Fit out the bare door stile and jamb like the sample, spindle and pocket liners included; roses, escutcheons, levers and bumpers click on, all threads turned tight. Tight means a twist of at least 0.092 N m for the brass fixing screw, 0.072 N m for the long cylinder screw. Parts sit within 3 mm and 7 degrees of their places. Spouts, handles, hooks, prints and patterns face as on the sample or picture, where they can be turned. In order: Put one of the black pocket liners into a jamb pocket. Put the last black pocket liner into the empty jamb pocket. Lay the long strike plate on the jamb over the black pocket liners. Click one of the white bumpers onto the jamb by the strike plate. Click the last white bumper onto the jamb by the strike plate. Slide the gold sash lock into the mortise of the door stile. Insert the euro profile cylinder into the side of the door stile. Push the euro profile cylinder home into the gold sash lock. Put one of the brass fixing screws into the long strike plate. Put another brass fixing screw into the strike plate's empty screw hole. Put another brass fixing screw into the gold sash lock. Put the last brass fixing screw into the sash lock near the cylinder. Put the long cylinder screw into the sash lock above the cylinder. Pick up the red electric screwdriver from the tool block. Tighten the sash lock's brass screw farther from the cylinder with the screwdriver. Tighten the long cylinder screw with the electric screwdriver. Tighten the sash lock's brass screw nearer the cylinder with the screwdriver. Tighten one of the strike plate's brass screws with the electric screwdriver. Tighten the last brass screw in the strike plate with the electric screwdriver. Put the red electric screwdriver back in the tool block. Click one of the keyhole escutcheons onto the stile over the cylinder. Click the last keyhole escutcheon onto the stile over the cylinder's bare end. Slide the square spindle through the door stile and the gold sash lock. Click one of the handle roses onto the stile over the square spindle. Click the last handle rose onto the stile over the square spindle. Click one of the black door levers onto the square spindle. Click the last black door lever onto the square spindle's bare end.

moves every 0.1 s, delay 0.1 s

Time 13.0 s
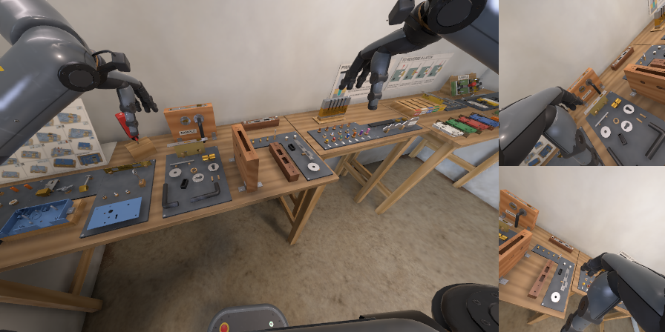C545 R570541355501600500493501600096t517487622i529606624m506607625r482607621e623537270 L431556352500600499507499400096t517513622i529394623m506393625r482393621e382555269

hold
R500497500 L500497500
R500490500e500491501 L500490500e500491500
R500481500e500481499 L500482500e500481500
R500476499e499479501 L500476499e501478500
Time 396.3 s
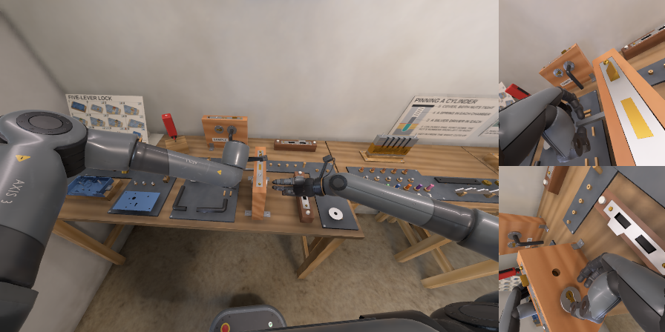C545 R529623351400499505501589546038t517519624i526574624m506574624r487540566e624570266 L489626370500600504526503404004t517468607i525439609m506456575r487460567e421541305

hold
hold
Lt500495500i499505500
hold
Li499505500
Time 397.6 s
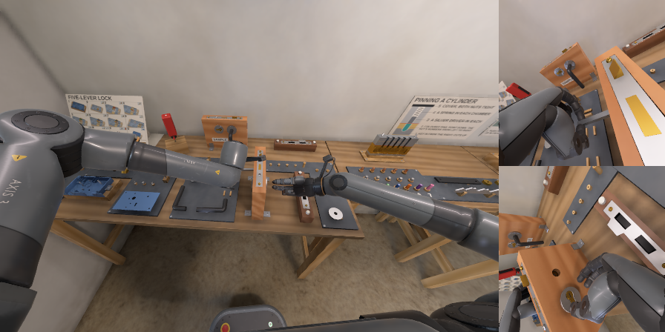C545 R529623351400499505501589546038t517519624i526574624m506574624r487540566e624570266 L488626369500600503526503404000t517464606i525445608m506456571r487460563e420541305

Lm500500497r500500497
Lm500500497
L503500500
L508499500m500500497r500499497
L511499499
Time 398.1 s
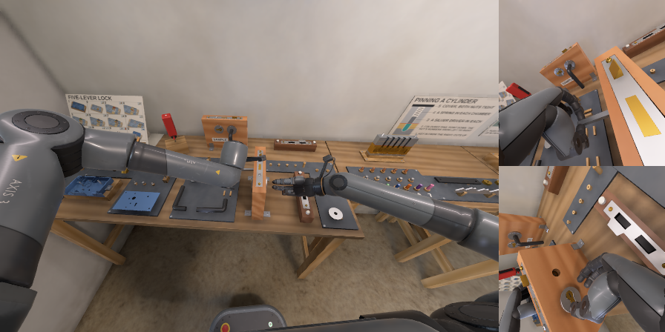C545 R529623351400499505501589546038t517519624i526574624m506574624r487540566e624570266 L488626369500600503526503404000t517464607i525445608m506456567r487460560e421541305

L513498499
L515498498m500499498r500499499
L515498499
L513499499
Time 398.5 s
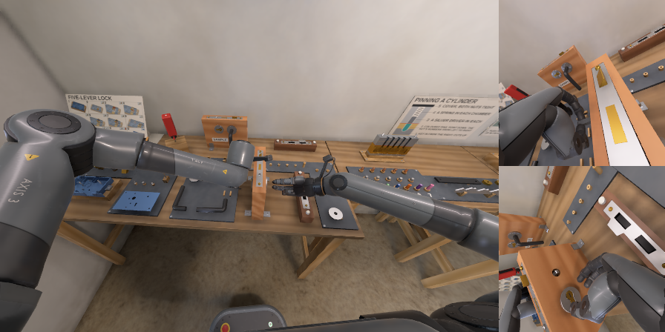C545 R529623351400499505501589546038t517519624i526574624m506574624r487540566e624570266 L493625369500600503526503404000t517464606i525445608m506456564r487458557e424542306

L510499499
L508499499
L505499500
hold
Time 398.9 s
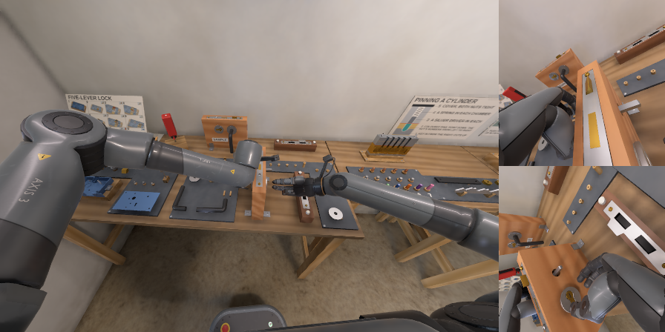C545 R529623351400499505501589546038t517519624i526574624m506574624r487540566e624570266 L498625369500600503526503404000t517464606i525445608m506455563r487458557e428543307

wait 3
Lt501498499i500502499
Lt500501500i500501500
Li500499500
Lt500502500i500498500
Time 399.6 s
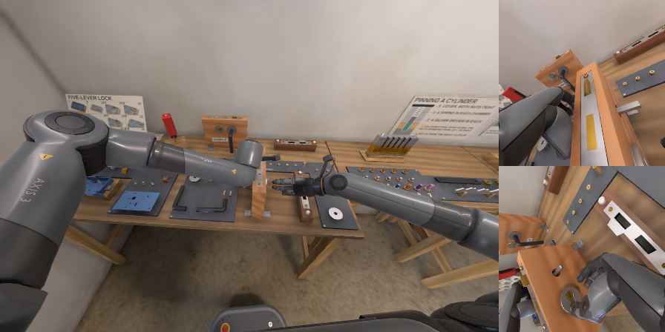C545 R529623351400499505501589546038t517519624i526574624m506574624r487540566e624570266 L499625369500600503526503404000t517464607i525445608m506455563r487458557e428543308

Lt500502500i500497500
Lt500503500i500497500
Lt500507500i500494500m500501504r500501504
Lt500507500i500494500m500500506r500501505
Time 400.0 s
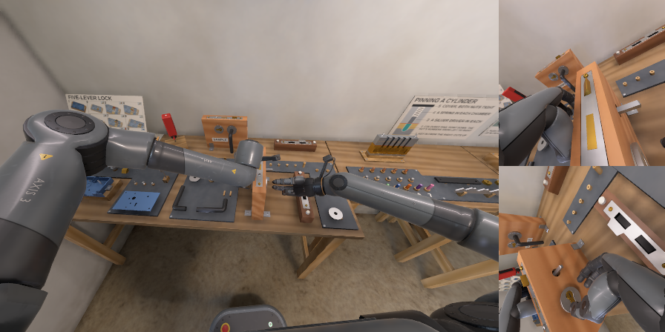C545 R529623351400499505501589546038t517519624i526574624m506574624r487540566e624570266 L499625369500600503526503404003t517467607i525441608m506455563r487458557e428543308

Lt500507501m500500506r500500506
Lt501505501m500500506r500501506
L501496500t501503501m500500505r500501505e502494500
L501489500t501501501m500501505
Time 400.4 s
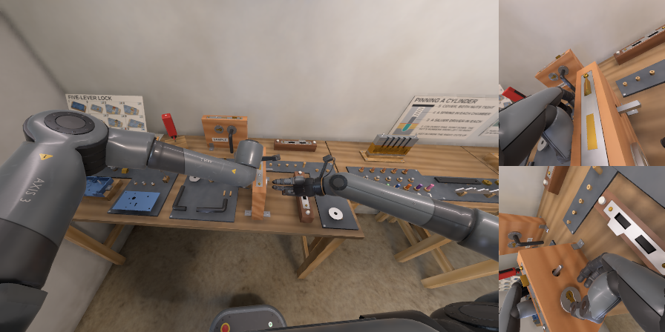C545 R529623351400499505501589546038t517519624i526574624m506574624r487540566e624570266 L499625369500600503526503404012t517475607i525436608m506456570r487459563e428543308

L500484499t500499500
L500484499t500497500
L499488500t500496500
L500493501
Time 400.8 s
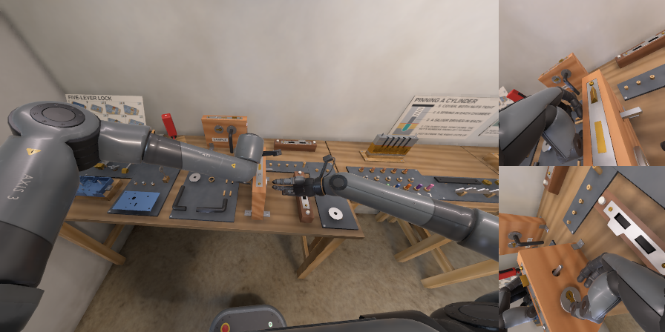C545 R529623351400499505501589546038t517519624i526574624m506574624r487540566e624570266 L499619369500600503526503404012t518475608i526436608m506457575r487460566e428539307

L500497500
hold
L500499500
hold
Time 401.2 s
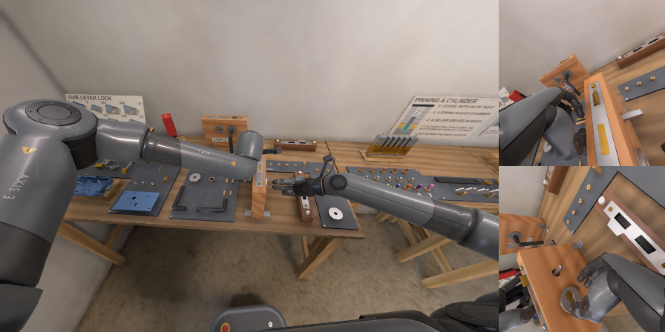C545 R529623351400499505501589546038t517519624i526574624m506574624r487540566e624570266 L499617369500600503526503404009t518472608i526436608m506457575r487460566e427538307

hold
L500500500499500500500
hold
hold
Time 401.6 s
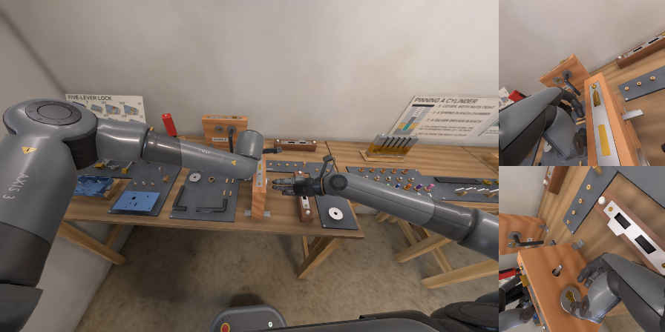C545 R529623351400499505501589546038t517519624i526574624m506574624r487540566e624570266 L499617369500600503526503404009t518472608i526436608m506457575r487460566e428538307

Lt499501501i500498503m500500501
Lt499506507i501490510m500498511
Lt499521514i502475516m500487532
Lt500533513i503466512m500458546
Lt501532507i503470504m500445538
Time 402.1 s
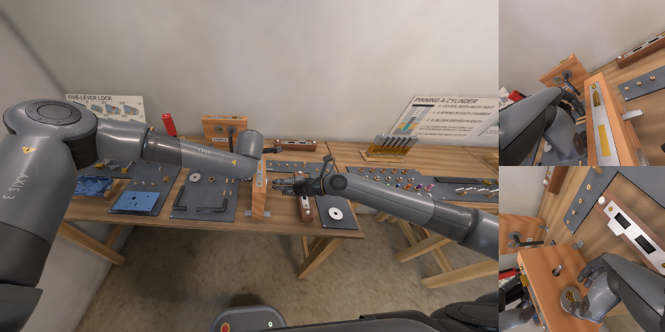C545 R529623351400499505501589546038t517519624i526574624m506574624r487540566e624570266 L499617369500600503526503404022t517478615i526425619m506455588r487460566e428538307

Lt501522501i501485500m500450518
Lt501513498i501493498m500471502
Lt501511497i500497499
Lt502510496
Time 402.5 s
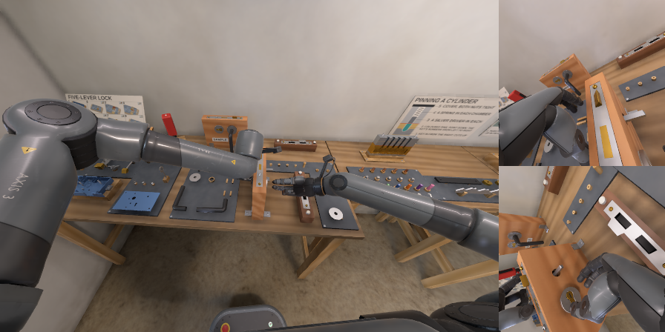C545 R529623351400499505501589546038t517519624i526574624m506574624r487540566e624570266 L499617369500600503526503404095t516508623i529396624m506397625r487460566e428538307

Li500499500
hold
Lt503506498
L501500498t503497501i499507501m500503500
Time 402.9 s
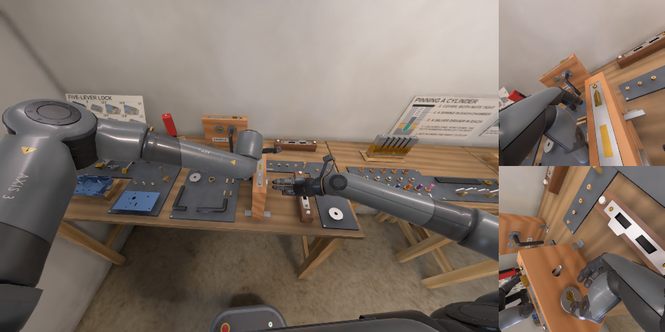C545 R529623351400499505501589546038t517519624i526574624m506574624r487540566e624570266 L499617369500600503526503404096t515514621i529394623m506394624r487460566e428538307

L496501500500499500500t502488502i499511501m500509500
L489503502500498500500t502484503i499513501m500513501
L477506504500497500500t501486502i499513500m500513500
L467509506500496500500i499512500m500512500e482501494
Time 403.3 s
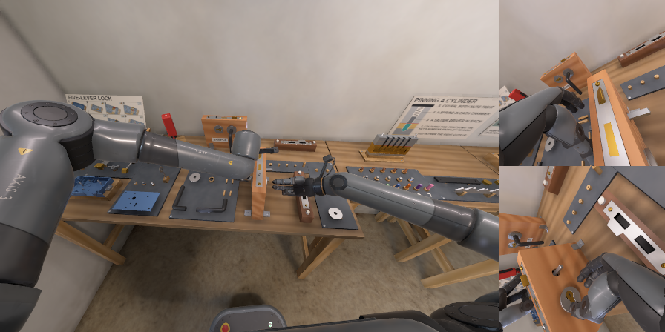C545 R529623351400499505501589546038t517519624i526574624m506574624r487540566e623570266 L495618370500600503527503404081t517503623i528406625m506404625r487460566e426538307

L459511508499495500500i499512500m500512500e479500492
L455512508499495500500t500498498i500505500m500511500e476502490
L453513509499495500500t500492499i500504500m500505500e476502489
L453513509499495500500t500499500i500501500m500501500
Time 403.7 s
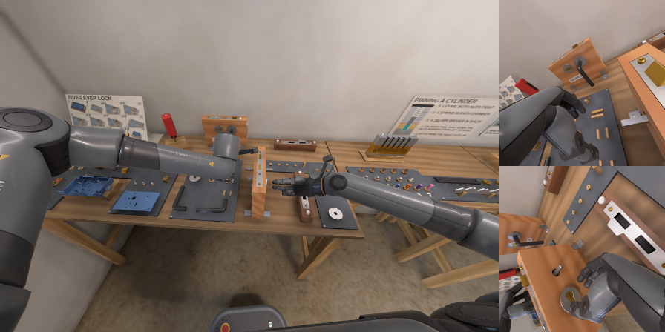C545 R529623351400499505501589546038t517519624i526574624m506574624r487540566e624570266 L480623372499600502533502406062t517496624i527418625m506417625r487460566e417539303

L452513509499495500500t500495500i500504500m500502500r500500499
L452513509499495500500i500501500m500502500r500500501
L453512509500494500500t500495500e484503490
L454512509500494500500t500499500r500500501e485503490
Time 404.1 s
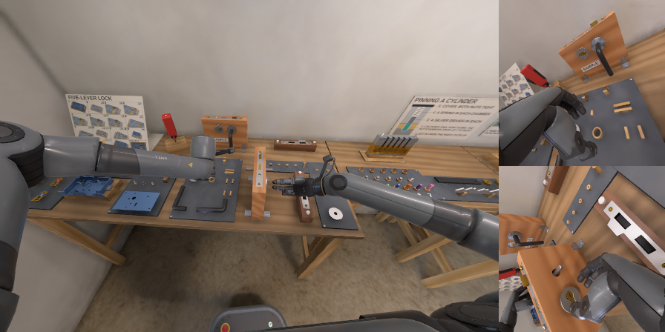C545 R529623351400499505501589546038t517519624i526574624m506574624r487540566e624570266 L457629377499600500541500409054t517490624i526421625m506420625r487460566e408541298

L459511508499495500500t500496500i500502500m500502500r500500499e487504491
L464510507499496500500t500498500i500499500m500499500r500500499e491502493
L474507505t500497500i500501500m500501500
L485503503500499500500i500499500m500499500r500500501
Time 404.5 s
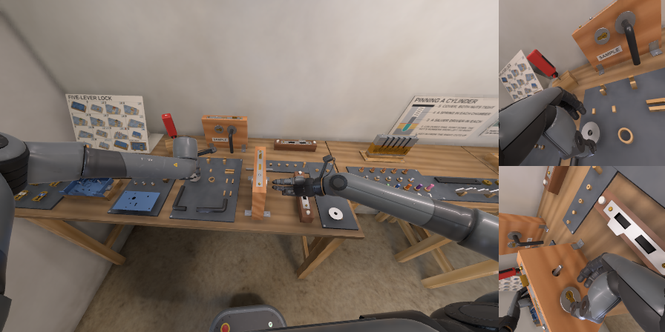C545 R529623351400499505501589546038t517519624i526574624m506574624r487540566e624570266 L442633379500600499547499412050t517487624i526421625m506421625r487460566e403542295

L492501501500499500500
L496501500
hold
hold
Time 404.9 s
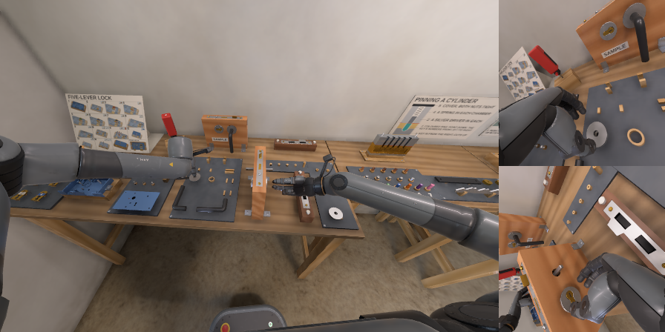C545 R529622351400499505501589546038t517519624i526574624m506574624r487540566e624570266 L437634380500600499548499412049t517486624i527420625m506420625r487460567e401542294

Lt499500500
hold
L500500500
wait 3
L500506500
L500513499
L500519499
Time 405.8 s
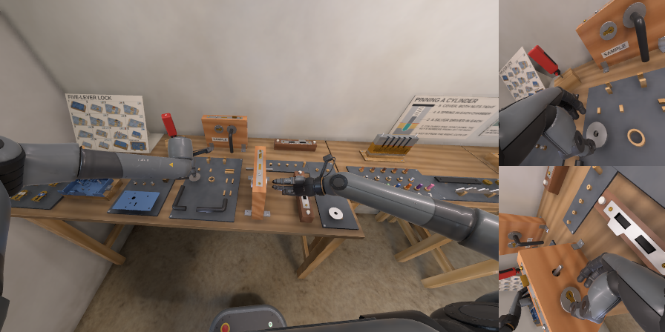C545 R529622351400499505501589546038t517519624i526574624m506574624r487540566e624570266 L437634380500600499548499412050t516486624i527420625m506420625r487460567e401543294

L500521499
L500517500
L500511499
L499505500
